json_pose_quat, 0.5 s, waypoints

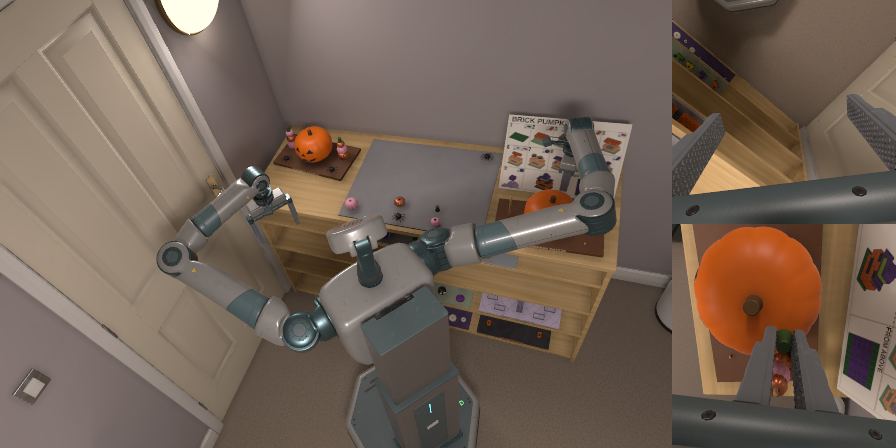R 119 -807 201, 1 1 -100, 54 -84 0, 16. L 507 127 293, 0 0 -100, 0 100 0, 128. Base. Camera -650 233 1581, 62 -17 -76, -47 -86 -20
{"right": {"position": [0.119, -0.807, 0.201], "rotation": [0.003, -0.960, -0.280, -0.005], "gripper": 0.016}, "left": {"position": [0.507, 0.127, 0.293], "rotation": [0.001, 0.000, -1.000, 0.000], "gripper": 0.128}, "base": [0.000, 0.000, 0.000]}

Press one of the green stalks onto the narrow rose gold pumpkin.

{"right": {"position": [0.026, -0.872, 0.191], "rotation": [0.000, -0.960, -0.279, -0.001], "gripper": 0.000}}
